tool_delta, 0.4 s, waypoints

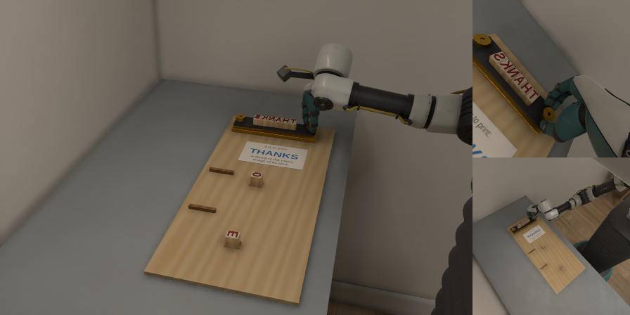R 192 608 1130, 1 100 0, -4 0 100, 25, tips 15 26 124, 24 67 125, 6 66 125, -10 42 56, -22 42 51. Base. Camera 654, 1 53 85, 100 -1 0

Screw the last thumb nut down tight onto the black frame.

R499499501500501414499t500500500i500500499m500500500r500500501l500499501 B500500500
